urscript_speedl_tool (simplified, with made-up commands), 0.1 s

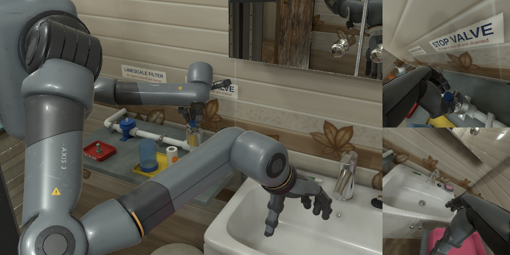R 173 603 715, 0 100 1, 82 0 57, 96, tips 17 -13 122, 29 106 123, 6 107 125, -18 107 121. L -23 691 1319, 1 100 1, 41 0 -91, 32, tips 17 -23 124, 26 -71 124, 6 -71 125, -13 -40 67. Base. Camera 819, -2 48 88, 100 5 0

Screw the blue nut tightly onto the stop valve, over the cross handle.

right: speedl(in_tool([0.000, 0.000, 0.000, 0.00, 0.00, 0.00]), a=5)
right: rq_move(0)
right: set_thumb([0.000, 0.000, 0.000])
right: set_index([0.000, 0.000, 0.000])
right: set_middle([0.000, 0.000, 0.000])
right: set_ring([0.000, 0.000, 0.000])
left: speedl(in_tool([0.000, 0.000, 0.000, 0.00, 0.00, -0.06]), a=5)
left: rq_move(170)
left: set_thumb([0.000, 0.000, 0.000])
left: set_index([0.000, 0.000, 0.000])
left: set_middle([0.000, 0.000, 0.000])
left: set_ring([0.000, 0.000, 0.000])
set_base([0.000, 0.000, 0.00])
